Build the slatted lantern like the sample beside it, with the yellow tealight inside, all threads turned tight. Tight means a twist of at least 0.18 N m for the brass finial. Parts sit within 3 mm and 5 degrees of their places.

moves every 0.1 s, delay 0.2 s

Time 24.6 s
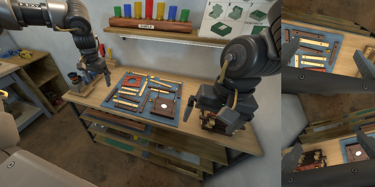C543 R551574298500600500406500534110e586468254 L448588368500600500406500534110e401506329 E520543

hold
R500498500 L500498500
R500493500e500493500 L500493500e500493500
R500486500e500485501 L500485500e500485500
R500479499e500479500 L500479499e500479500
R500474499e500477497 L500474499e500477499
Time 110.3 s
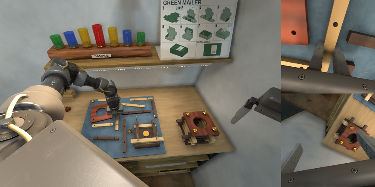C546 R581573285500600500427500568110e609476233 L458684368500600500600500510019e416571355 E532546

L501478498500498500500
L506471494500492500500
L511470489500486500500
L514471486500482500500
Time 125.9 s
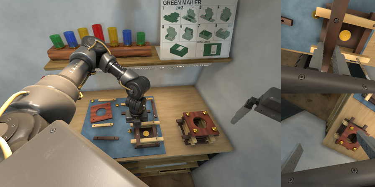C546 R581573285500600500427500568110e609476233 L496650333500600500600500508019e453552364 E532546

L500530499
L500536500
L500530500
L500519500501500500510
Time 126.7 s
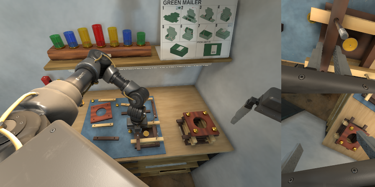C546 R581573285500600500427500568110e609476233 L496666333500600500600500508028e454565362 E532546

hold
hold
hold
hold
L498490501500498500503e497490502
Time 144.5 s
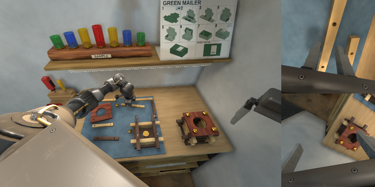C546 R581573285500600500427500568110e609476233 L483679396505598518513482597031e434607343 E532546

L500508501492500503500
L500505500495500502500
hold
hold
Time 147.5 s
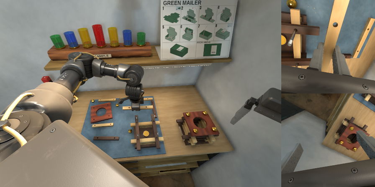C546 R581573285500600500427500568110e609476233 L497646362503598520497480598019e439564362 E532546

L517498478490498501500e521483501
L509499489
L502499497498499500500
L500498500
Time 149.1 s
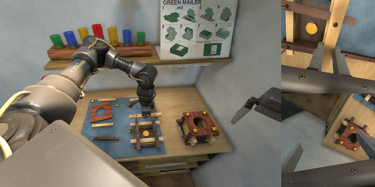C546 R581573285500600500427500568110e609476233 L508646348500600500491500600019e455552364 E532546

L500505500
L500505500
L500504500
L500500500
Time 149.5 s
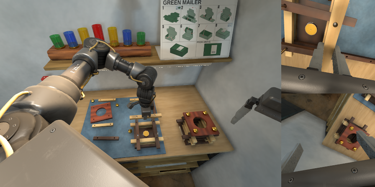C546 R581573285500600500427500568110e609476233 L508649348500600500491500600019e455554363 E532546

hold
L500500500
hold
hold
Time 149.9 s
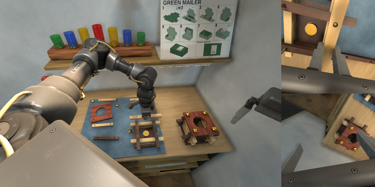C546 R581573285500600500427500568110e609476233 L508649348500600500491500600019e455554364 E532546

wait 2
L500499500
L499499500
L499501500
L500503499
hold
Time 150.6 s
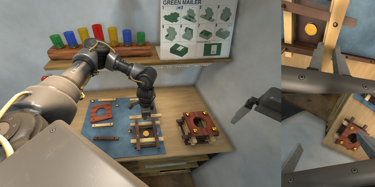C546 R581573285500600500427500568110e609476232 L507649348500600500491500600019e455554363 E532546

L500501500
hold
hold
L500501499
L500506499
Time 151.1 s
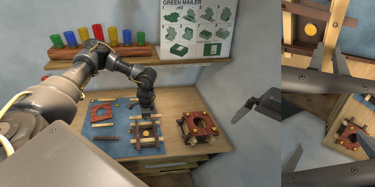C546 R581573285500600500427500568110e609476233 L507650348500600500491500600019e455555363 E532546

L500513500
L500522500
L500528500
L500523500
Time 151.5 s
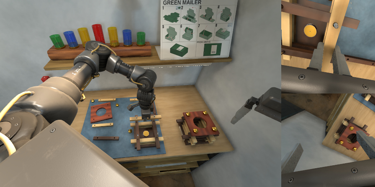C546 R581573285500600500427500568110e609476233 L508654348500600500491500600019e456557363 E532546

L499514500500500500510
L500506500500500500509
hold
hold
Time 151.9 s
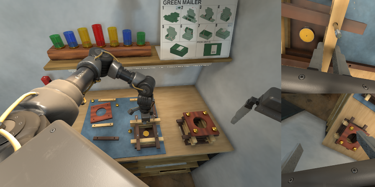C546 R581573285500600500427500568110e609476232 L507662347500600500491500600019e457563362 E532546

hold
hold
L500490501
L499482504502500499500
L495485520506500498503
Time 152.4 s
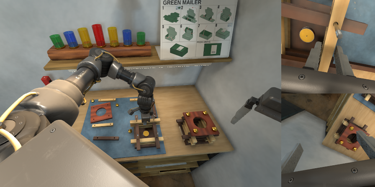C546 R581573285500600500427500568110e609476233 L507662348500600500491500600028e457564362 E532546

L489495538510501497500e481490502
L486506550512501496500
L485514554513500495500
L485517555514500495500
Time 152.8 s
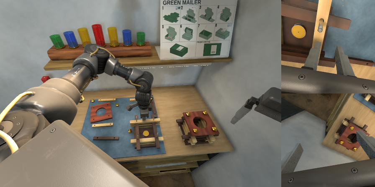C546 R581573285500600500427500568110e609476233 L505657356502600508492493599031e452559364 E532546

L486517553514500495500
L486517553514500495500e480511497
L485517553514501496500
L486516553514501496500
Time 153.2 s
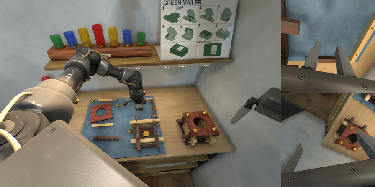C546 R581573285500600500427500568110e610476232 L500664378509596526491475596031e442563362 E532546

L486516551514500495500
L488512541511500496500
L492508528508500497500
L497504514
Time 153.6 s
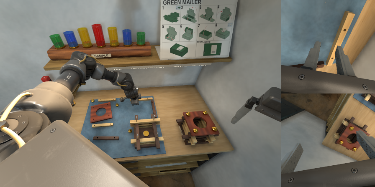C546 R581573285500600500427500568110e609476232 L494670400515589544490457590031e435568361 E532546

L500501504502500499500
hold
hold
hold
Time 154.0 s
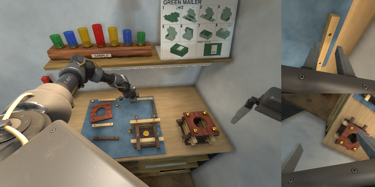C546 R581573285500600500427500568110e609476232 L492672408517585550489451587031e434571360 E532546

hold
Le492510496
Le486519492
Le485521491
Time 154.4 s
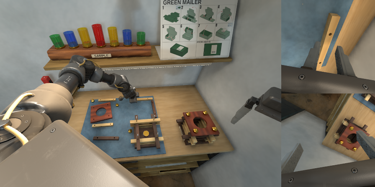C546 R581573285500600500427500568110e609476232 L492673408517585550488451586031e434571360 E532546

Le488520491
Le488521490
Le490522489
Le491522489
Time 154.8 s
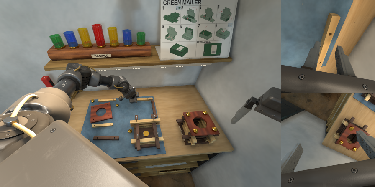C546 R581573285500600500427500568110e609476233 L492673408517585550489451587031e428579357 E532546

Le492521489
Le494522488
Le495522487
Le496522487
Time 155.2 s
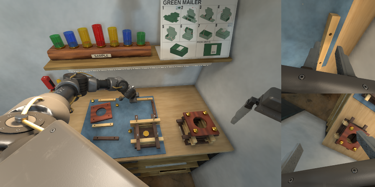C546 R581573285500600500427500568110e609476232 L492673408517585550488451587031e424588352 E532546

Le498522487
L501500500e499522486
Le500522485
Le502523484
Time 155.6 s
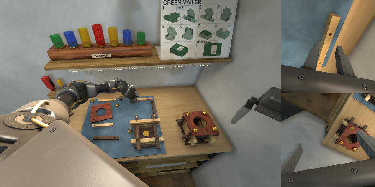C546 R581573285500600500427500568110e609476232 L492673408517585550489451587031e423597347 E532546

Le503523484
Le504523483
Le506522483
Le505516487
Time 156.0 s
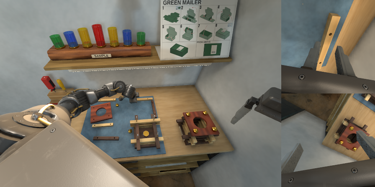C546 R581573285500600500427500568110e609476233 L492673408517585550489451587031e423607340 E532546

hold
hold
hold
hold
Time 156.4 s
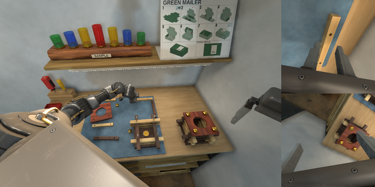C546 R581573285500600500427500568110e609476233 L492673408517585550489451587031e425613335 E532546

L503504503494500502500
L507508506488500504500
L510509508484500506500
L511510508482500507500
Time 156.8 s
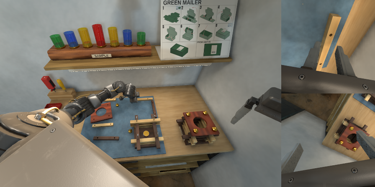C546 R581573285500600500427500568110e610476233 L493674409516588546489456589031e428613337 E532546

L510509507483500506500
L509508506484500505500e554471520
L506508505486500505500
L503508503489500504500
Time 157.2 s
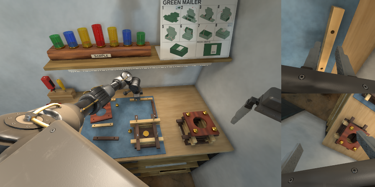C546 R581573285500600500427500568110e609476232 L496678412508597523492478597031e448605346 E532546

L500508504492499504500e544464510
L502509506495500504500e532482502
L500511499493501504500e515506494
L496510494492499503500e504517491
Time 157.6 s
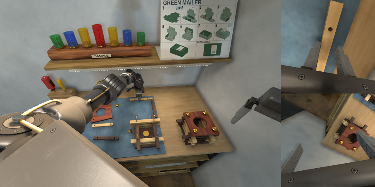C546 R581573285500600500427500568110e609476233 L499681414503600508493492599031e469590352 E532546

L494505494e500511495
Le500504499
L498500501500500500480
L500501500500500500500
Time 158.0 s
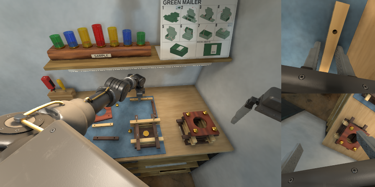C546 R581573285500600500427500568110e609476232 L498684413500600500493500600031e473592350 E532546

hold
hold
hold
hold
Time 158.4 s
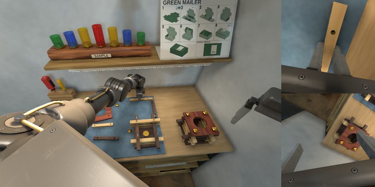C546 R581573285500600500427500568110e609476233 L498684413500600500493500600019e473592350 E532546

hold
hold
L500491498501500499500e487511498
L498483494502500499500e476520495
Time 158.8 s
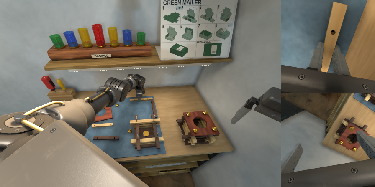C546 R581573285500600500427500568110e609476233 L498684413500600500493500600019e473592350 E532546

L493485486505500498500e466532488
L491491477509500497500e461542479
L489495471511500496500e461545472
L489496467512500495500e462545465
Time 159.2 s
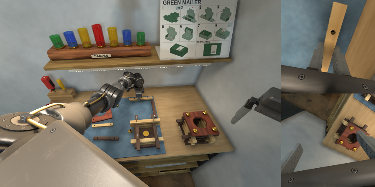C546 R581573285500600500427500568110e609476232 L497679409502600507493494600019e464600347 E532546

L488496464513500495500
L488494463514500495500
L490489466511500496500
L492486470509500496500e476516475
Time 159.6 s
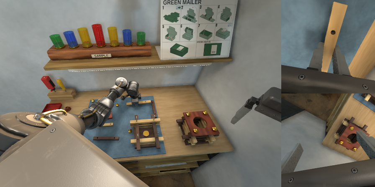C546 R581573285500600500427500568110e609476232 L492677396508596525492475597019e448620333 E532546

L495484476508500497500e459493501
L500483481505501498500e449466529
L498487483500500499500e457452542
L495489485e472457536
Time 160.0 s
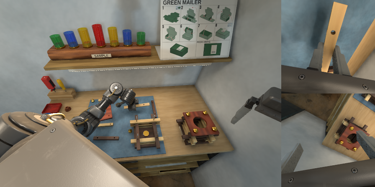C546 R581573285500600500427500568110e609476233 L489670385513591539490462592019e434626324 E532546

L496488486498500500500e484465528
L499485487e490466525
L499485487498500500500e493465524
L499480484e497455528
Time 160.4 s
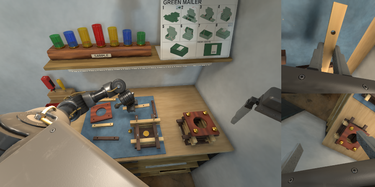C546 R581573285500600500427500568110e609476232 L489665378513591538490463592019e421609337 E532546

L499473480497500501500e501443534
L498468477497500501500e507437533
L500467471495500502500e516434531
L503467464494500502500e525434527
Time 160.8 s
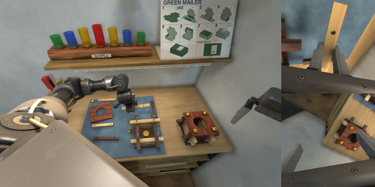C546 R581573285500600500427500568110e609476232 L489656371513592536490465593019e420591349 E532546

L508472456492499503500e537442523
L514484450490499504500e551456516
L520494446488500505500e559464512
L523499444487500505500e564469506
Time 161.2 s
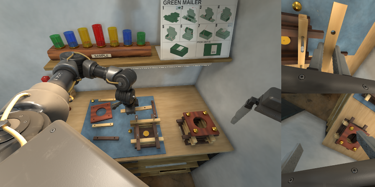C546 R581573285500600500427500568110e609476233 L491644356510595528490473596019e429565361 E532546

L524500444487500505500e563473502
L524500443486500505500e564473496
L521500450488500504500e553480493
L515500463491500503500e536492493
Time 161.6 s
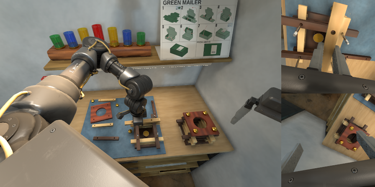C546 R581573285500600500427500568110e609476233 L500643333504599511492489599019e454553363 E532546

L509500478e519498496
L504500491497500500500
hold
hold
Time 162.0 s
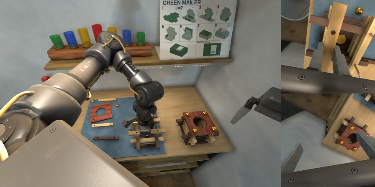C546 R581573285500600500427500568110e609476233 L505644320500600501492499600019e471548361 E532546

hold
hold
L502501501
L503503502
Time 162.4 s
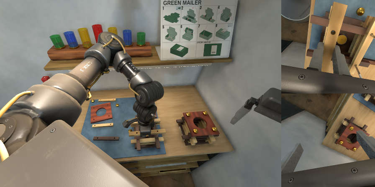C546 R581573285500600500427500568110e610476233 L506644319500600500492500600019e471548361 E532546

L502504502
L501505501
L500505500
L500505499
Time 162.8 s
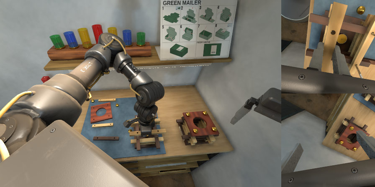C546 R581573285500600500427500568110e609476233 L506645320500600500492500600019e471549361 E532546

L500505499
L500505500
L500505500
L500505500
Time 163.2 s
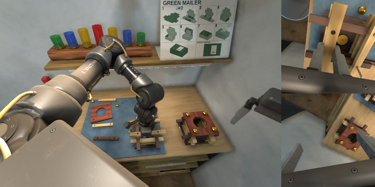C546 R581573285500600500427500568110e609476233 L506648320500600500492500600019e471551361 E532546

L500505500
L500505500
L500504500
hold
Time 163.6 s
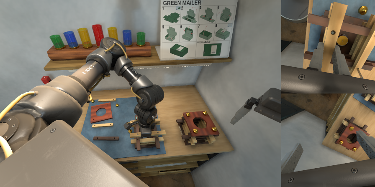C546 R581573285500600500427500568110e609476233 L507650320500600500492500600019e471553361 E532546

hold
hold
L500506499
L500514499
L501523500501500500500
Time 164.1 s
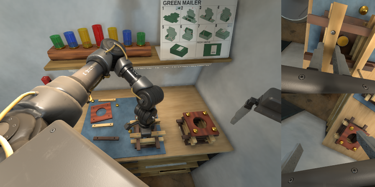C546 R581573285500600500427500568110e609476233 L507651320500600500492500600019e471554361 E532546

L500527500
L500522500
L500514500500500500510
L500506500500500500509
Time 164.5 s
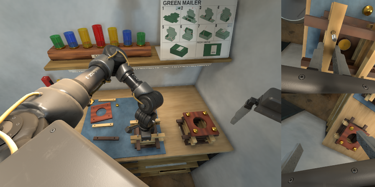C546 R581573285500600500427500568110e609476233 L507658320500600500492500600019e472561360 E532546

hold
hold
L500500500
hold
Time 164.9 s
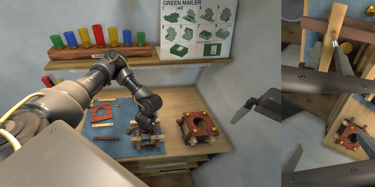C546 R581573285500600500427500568110e609476233 L507663320500600500492499600028e472565360 E532546

hold
L500490500
L499478499
L498463499e500466505
L494454501500500500503
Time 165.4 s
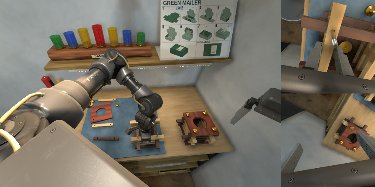C546 R581573285500600500427500568110e609476233 L507660320500600501492499600028e472564360 E532546

L477463503500501500500
L459481505
L448500507499502500500
L446513508
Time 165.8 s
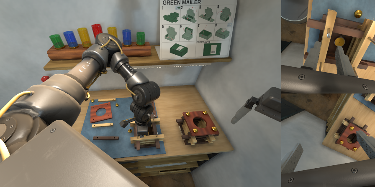C546 R581573285500600500427500568110e609476233 L500644321500600501493499600031e467549362 E532546

L447521507500502500500
L449524506500502501500e440520495
L452526506500502501500e438519490
L453527506500502500500e434519483
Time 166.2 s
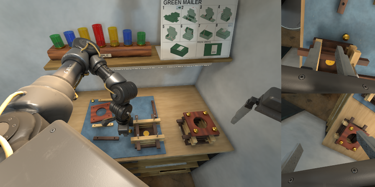C546 R581573285500600500427500568110e610476232 L478650323501600500495500600031e444554363 E532546

L452527506500502500500e432517478
L451528507501502500500e434514473
L452528506500502500500
L453527506500502500500e442509465
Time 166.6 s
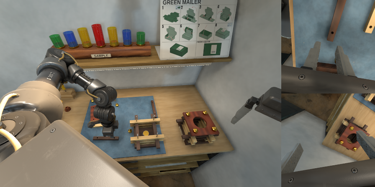C546 R581573285500600500427500568110e609476233 L460660326500600500498500600031e415562357 E532546

L463520505
L475513504501501500500
L489506502
hold
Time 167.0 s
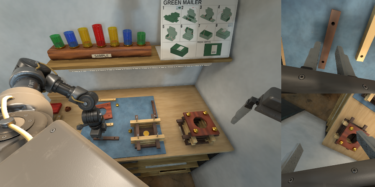C546 R581573285500600500427500568110e610476233 L441672329500600500500500600031e393565344 E532546

L500500500
hold
L500500500
L502502500
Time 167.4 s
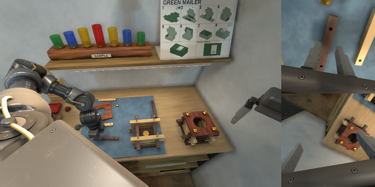C546 R581573285500600500427500568110e609476232 L439673329500600500501500600031e390565342 E532546

L505506500
L510511499
L514515499
L513517500
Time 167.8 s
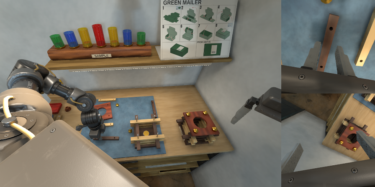C546 R581573285500600500427500568110e610476233 L440674329500600500501500600031e392566343 E532546

L506517500
L501515500
L499511499
L500507500
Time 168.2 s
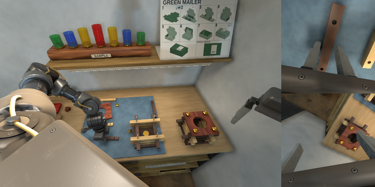C546 R581573285500600500427500568110e609476232 L444681329500600500501500600031e397571346 E532546

L500503500
hold
hold
L500500499500501500480
